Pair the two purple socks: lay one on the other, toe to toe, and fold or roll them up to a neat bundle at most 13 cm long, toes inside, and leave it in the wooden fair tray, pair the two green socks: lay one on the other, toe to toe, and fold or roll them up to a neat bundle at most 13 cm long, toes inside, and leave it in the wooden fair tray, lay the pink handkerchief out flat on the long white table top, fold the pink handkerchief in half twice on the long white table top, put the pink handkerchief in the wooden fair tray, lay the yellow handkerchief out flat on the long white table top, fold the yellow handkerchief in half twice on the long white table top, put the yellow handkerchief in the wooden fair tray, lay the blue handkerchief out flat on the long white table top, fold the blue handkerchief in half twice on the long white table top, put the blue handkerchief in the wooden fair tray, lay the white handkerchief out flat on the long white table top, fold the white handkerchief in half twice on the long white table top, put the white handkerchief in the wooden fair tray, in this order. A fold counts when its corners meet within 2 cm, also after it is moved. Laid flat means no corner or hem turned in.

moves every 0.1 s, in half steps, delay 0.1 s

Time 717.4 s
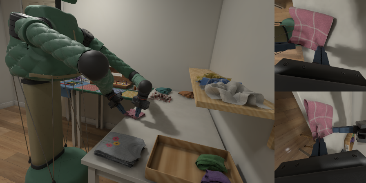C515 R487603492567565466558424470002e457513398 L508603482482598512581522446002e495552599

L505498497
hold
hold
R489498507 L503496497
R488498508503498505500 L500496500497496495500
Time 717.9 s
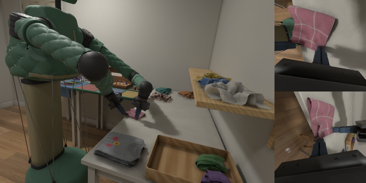C515 R486603492567565466558424470002e457513398 L507603482481597513582522447002e495552599

L500496500
R491498508503498505506 L500496500497498495510
R492496507 L500498497498498496507
R495494503503498503508 L503498497497498497514
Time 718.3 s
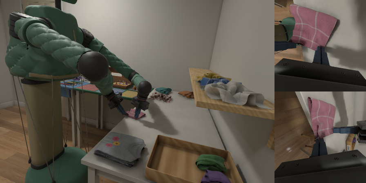C515 R486604493566567467560426470006e456513398 L507603482483598511583520448010e495553600

R500490500
R503490497500500500504 L498496499498500499512
R498490499 L498492499498500496500
R493490499500500500504 L500488500497502495503
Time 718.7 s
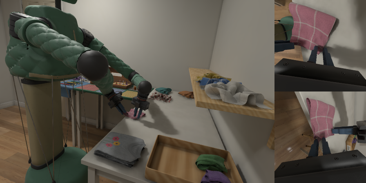C515 R486602492566568467561427470014e456512397 L508603482484598510583519448019e495553601

R486490502 L500484500497504495500
R483492502500500500504 L502478501497504495504
R482492503 L504472501497504495500
R482494503500500500509 L506468502495504493500
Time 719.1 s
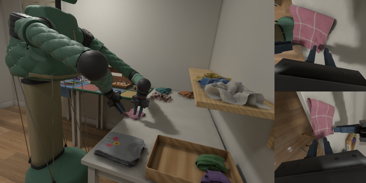C515 R483601493566568468561427470022e456512397 L508599482488599507582514445026e495551602

R482494506 L508462509488504496500
R482496509500500500509 L513456518480506496504
R484496513 L520448532473508496500
R486498514 L524446540475508496500
